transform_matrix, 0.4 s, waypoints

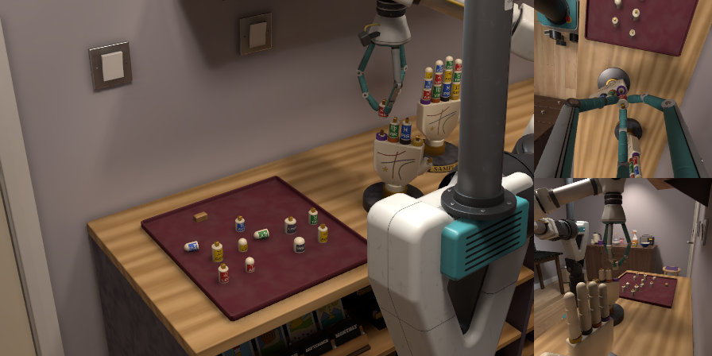R 562 -391 235, -1 -1 -100, 93 -37 0, 15, tips 0 -15 198, 13 7 199, -11 7 199. Base. Camera -454 647 873, 71 -51 -49, -58 -81 -1
matrix: 0.374 0.928 -0.007 0.562 0.928 -0.374 -0.005 -0.391 -0.008 -0.004 -1.000 0.235; gripper: 0.015; thumb: 0.000 -0.015 0.198; index: 0.013 0.007 0.199; middle: -0.011 0.007 0.199
base: 0.000 0.000 0.000

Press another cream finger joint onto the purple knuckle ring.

matrix: 0.331 0.944 0.011 0.556 0.944 -0.330 -0.014 -0.385 -0.010 0.015 -1.000 0.211; gripper: 0.000; thumb: 0.000 -0.003 0.195; index: -0.003 -0.003 0.192; middle: 0.005 -0.002 0.192
